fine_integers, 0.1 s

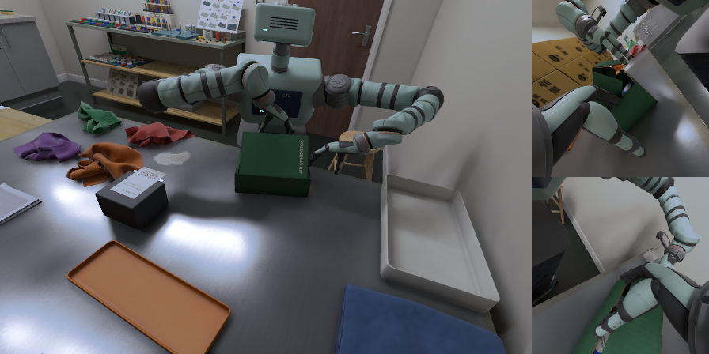R 388 -5 115, 0 -10 -99, 2 99 -10, 81, tips 12 -11 103, 18 88 105, 2 90 105. L 474 153 65, 1 -32 -95, 0 95 -32, 81, tips 13 7 104, 18 -86 105, 4 -87 105. Base. Camera 1149 -40 509, -80 2 -59, -3 100 7
38838,-523,11493,262,31338,-1617,8060,1229,-1073,10314,1792,8827,10453,202,8966,10515,47388,15322,6453,-76,30897,-5080,8060,1250,715,10426,1808,-8611,10528,352,-8675,10495,0,0,0

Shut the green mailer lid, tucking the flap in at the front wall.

36476,-410,13251,278,31392,-1635,8060,1232,-1076,10350,1840,8941,10430,225,8874,10513,47336,15373,5723,-2,31049,-4615,6574,1257,714,10459,1818,-8546,10540,500,-7341,10689,5,-8,4
